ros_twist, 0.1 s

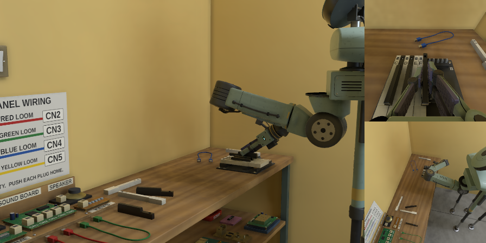R 522 -424 62, 77 -22 -59, -28 -96 0, 12. Base. Camera 315 1402 440, 25 -96 -14, -97 -26 0

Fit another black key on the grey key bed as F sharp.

twist: {linear: {x: 0.009, y: -0.001, z: -0.012}, angular: {x: 0.00, y: 0.00, z: 0.00}}
gripper: {position: 0.000}
cmd_vel: {linear: {x: 0.000, y: 0.000}, angular: {z: 0.00}}
